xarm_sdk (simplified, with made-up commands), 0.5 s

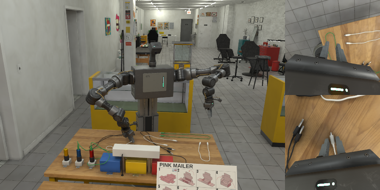R 339 -249 16, -20 37 -91, 88 47 0, 22. L 423 392 204, 10 10 -99, 71 -70 0, 23. Base. Camera 2046 -579 943, -93 23 -30, 24 97 0
right.set_servo_cartesian([338.7, -248.9, 16.2, -179.9, -24.7, 118.3])
right.set_gripper_position(169)
left.set_servo_cartesian([422.6, 391.9, 204.0, -179.9, -8.3, 45.2])
left.set_gripper_position(178)
base.move(0.0, 0.0, 0.0)

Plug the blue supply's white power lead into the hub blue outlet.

right.set_servo_cartesian([338.8, -249.2, 20.0, -179.9, -24.6, 118.3])
right.set_gripper_position(2)
base.move(0.2, 0.0, 0.0)
